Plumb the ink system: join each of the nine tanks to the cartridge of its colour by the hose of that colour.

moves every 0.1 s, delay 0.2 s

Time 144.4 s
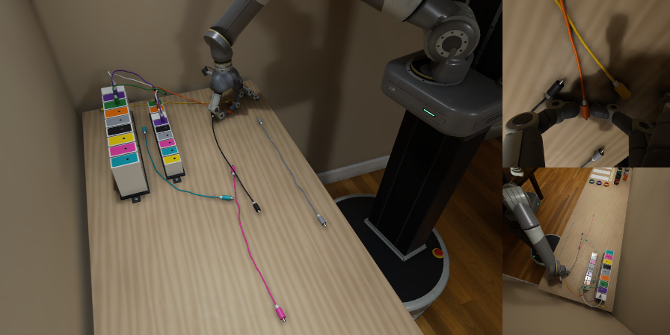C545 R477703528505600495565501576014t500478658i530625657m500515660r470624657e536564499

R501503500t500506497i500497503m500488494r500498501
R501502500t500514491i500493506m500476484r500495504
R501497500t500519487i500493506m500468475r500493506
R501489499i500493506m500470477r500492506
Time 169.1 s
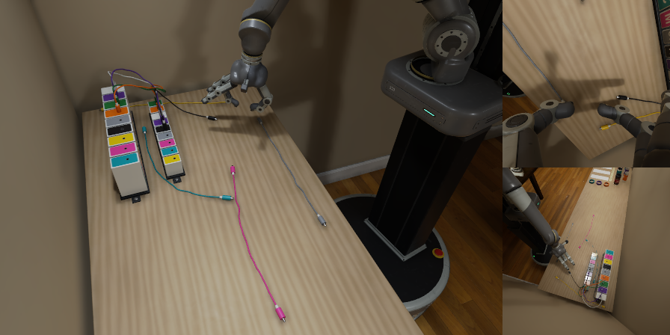C545 R494680504489599505402488515036t500469658i530625657m500529660r470625657e559531492

R519525514501489495500
R513520509500496498500
R509515507
R505508504501500500500
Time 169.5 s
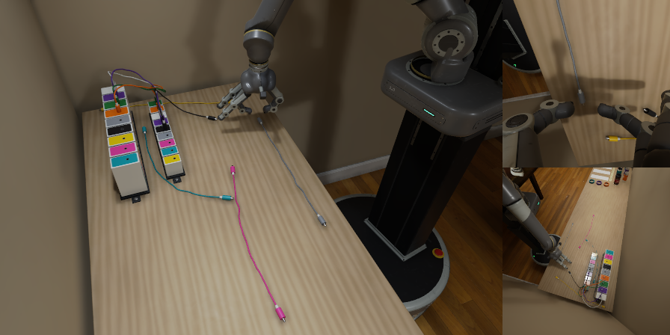C545 R504692512499600506401500488036t500469658i530625657m500529660r470625657e555537500

R502503501
hold
hold
R501509499500493500500t500505500m500495500
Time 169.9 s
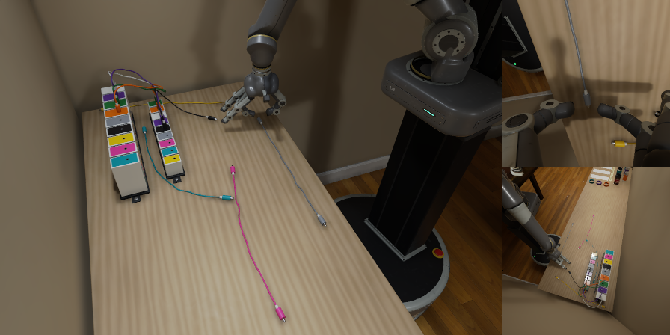C545 R506695514500600507401500488036t500469658i530625657m500529660r470625657e553539501

R502517499500486500500
R501518499500484500500m500495500
R500514499500485500500t500503500m500495500
R500509499500491500500m500495500
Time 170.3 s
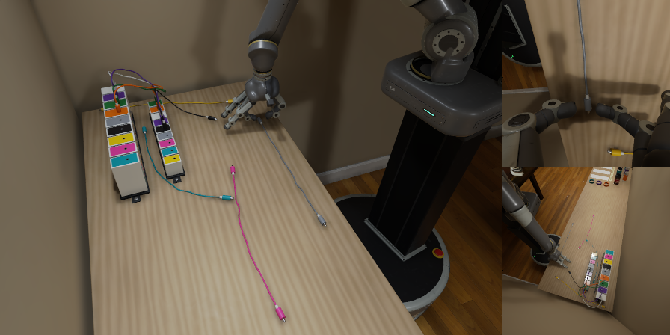C545 R506700514499600507403501475029t500473658i530625657m500525660r470625657e551541502

R500506500t500503500m500495500
Rt500504500m500495500
R501502501m500495500
Rt500504500m500495500
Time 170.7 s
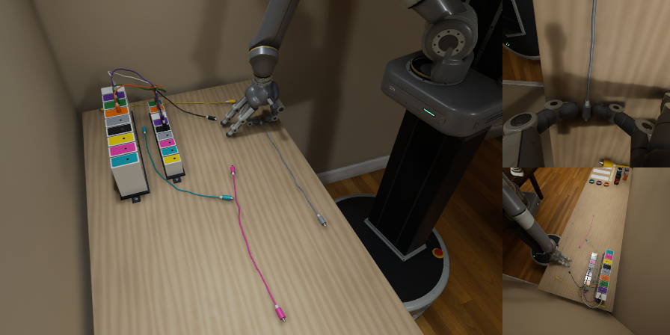C545 R506703513498600507407501464020t500475658i530625657m500519660r470625657e549545504

Rt500504500m500496500
R500502500m500496501
Rt500504501m500499501
Rt500503498i500499501m500494497r500499501
